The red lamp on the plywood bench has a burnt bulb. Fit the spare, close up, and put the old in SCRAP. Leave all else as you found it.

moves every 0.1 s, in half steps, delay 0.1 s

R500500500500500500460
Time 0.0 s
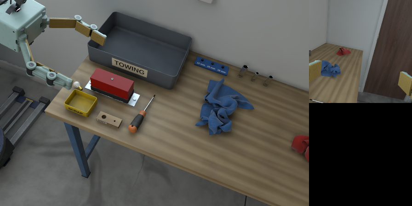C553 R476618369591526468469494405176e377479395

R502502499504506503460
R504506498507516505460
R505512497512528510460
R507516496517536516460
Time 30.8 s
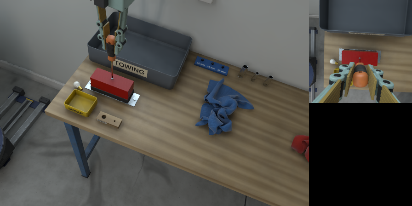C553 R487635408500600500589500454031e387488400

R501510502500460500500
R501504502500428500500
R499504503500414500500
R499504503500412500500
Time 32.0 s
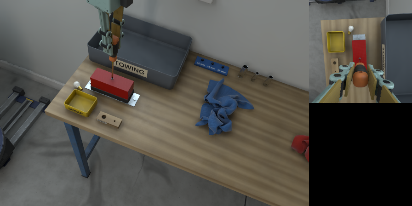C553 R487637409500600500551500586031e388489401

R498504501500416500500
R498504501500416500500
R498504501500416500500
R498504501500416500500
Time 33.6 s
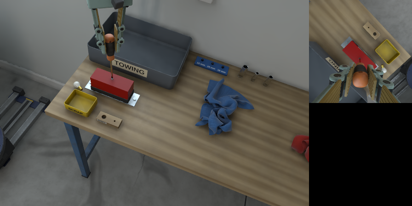C553 R485637408500600500407500463031e386487400

R502504499500416500500
R502504499500416500500
R502504499500430500500
R502504499500462500500
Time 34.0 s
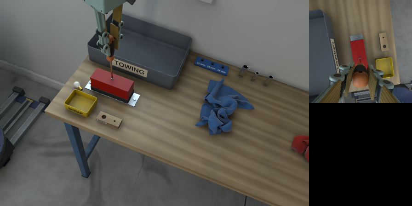C553 R485637408500600500439500421031e387488400

R500504500
hold
hold
R500496500
R500488500500504500500
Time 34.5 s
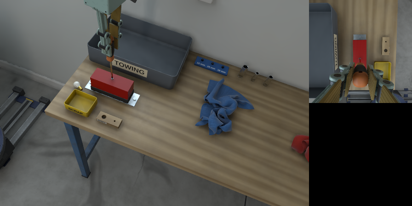C553 R485637407500600500452500412031e386488400

R500488500500532500500
R498494501500564500500
R499500503500580500500
R499500503500582500500
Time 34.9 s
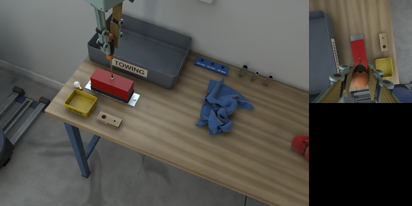C553 R485635407500600500433500425031e386487400

R499498503500582500500
R499500503501582502500
R499500503501582502500
R501500502500582500500
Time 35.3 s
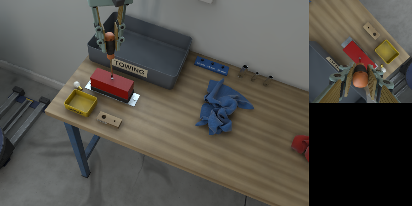C553 R485635408500600500403500476031e386487400

R502500504500582500500
R500498504500582500500
R501500502500582500500
R501500502500582500500
